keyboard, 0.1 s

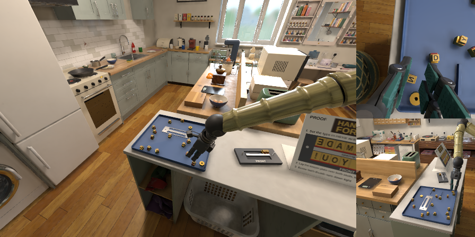R 76 542 450, -30 94 19, 53 0 85, 24. Base. Camera 1506, 0 59 81, 100 0 0

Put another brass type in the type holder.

> a1 f2
